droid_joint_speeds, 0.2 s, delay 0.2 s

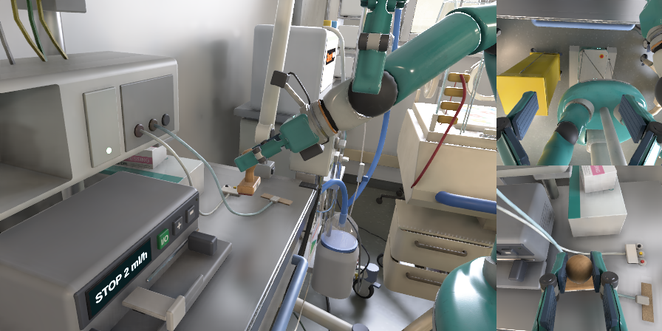R joints -36 29 103 -86 34 93, 596 23 134, 81 10 -58, 8 -99 -7, 28. L joints -29 18 58 -19 114 23, 411 154 303, 0 0 -100, 0 -100 0, 96. Torso joints 509. Camera 396 582 364, 31 -87 -38, -93 -35 5

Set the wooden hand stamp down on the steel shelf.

[0.01, 0.28, 0.14, -0.66, 0.08, 0.65, 1.00, -0.01, -0.01, 0.01, 0.00, 0.00, 0.01, 0.00, 0.000]
